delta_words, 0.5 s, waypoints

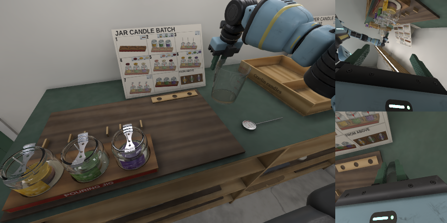R 211 267 581, -8 97 24, 96 1 28, 22. L -532 176 29, 77 25 59, -62 1 79, 108. Base. Head -16 42. Camera 411, 0 68 74, 100 0 0

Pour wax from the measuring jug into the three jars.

R up 1 near 1 tipaway 0 close 22 L right 0 B528430500 E501500
